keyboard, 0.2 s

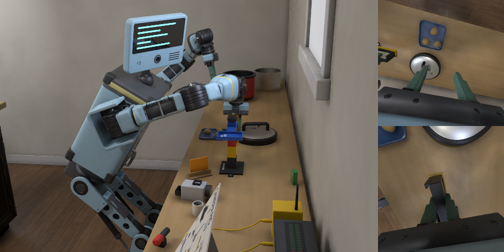R 194 670 1845, -1 100 -1, 99 1 -16, 19. L 111 492 2154, 21 98 -4, 16 1 99, 58. Base. Camera 792, -1 33 94, 100 3 0

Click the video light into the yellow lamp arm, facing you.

R> f3 x10
